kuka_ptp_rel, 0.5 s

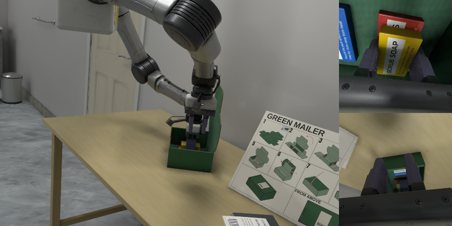R joints 74 52 -113 117 62 -64 -8, 385 -243 209, 0 0 -100, -99 13 0, 30. L joints 27 12 -61 74 29 -80 44, 430 47 37, 0 0 -100, 13 99 0, 50. Torso joints 542. Base. Camera 159 -1278 542, 12 96 -27, 99 -9 11

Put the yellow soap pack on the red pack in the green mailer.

L: PTP_REL {A1 -0.09, A2 -0.17, A3 -0.04, A4 -0.48, A5 -0.10, A6 0.40, A7 -0.10}
L: GRIP(64.7)
